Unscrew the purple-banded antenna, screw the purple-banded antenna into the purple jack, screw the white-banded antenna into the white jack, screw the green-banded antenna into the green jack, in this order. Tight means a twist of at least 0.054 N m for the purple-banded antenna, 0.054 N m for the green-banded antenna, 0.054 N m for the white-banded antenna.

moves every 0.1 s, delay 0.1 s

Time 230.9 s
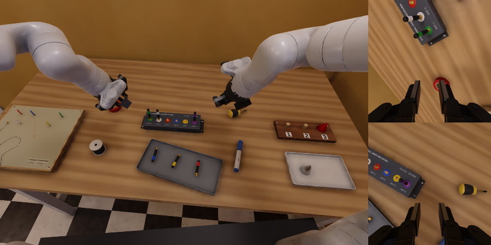C552 R531621366480588542591500542027e574506273 L441622370510588546443542430027e380519285

hold
hold
hold
hold
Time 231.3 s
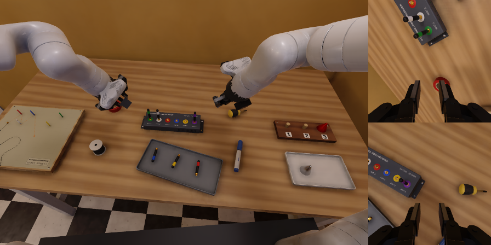C552 R531621366480588542591500542027e574506273 L441622370510589545442542430027e380519285

hold
hold
hold
hold
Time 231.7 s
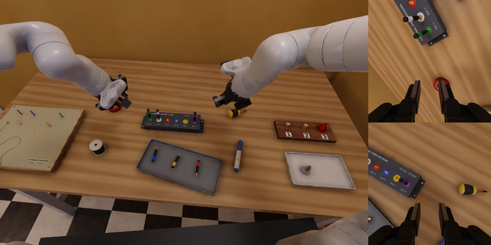C552 R531621366480588542591500542027e574506273 L441622370510589545442542430027e380519285

done
